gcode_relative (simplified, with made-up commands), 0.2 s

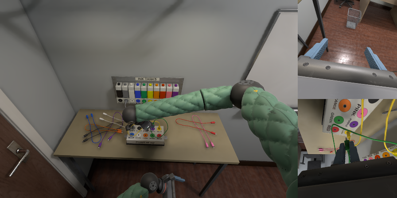R 697 13 993, 37 -49 -79, 80 60 0, 13. L 403 -167 813, 0 -87 -50, -100 0 0, 99. Base. Camera 147 5 1673, 76 3 -65, 4 -100 0

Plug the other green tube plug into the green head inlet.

T1 G91 G1 X-9.6 Y-1.2 Z-17.0 A-5.0 B-3.9 C9.0 S0.1
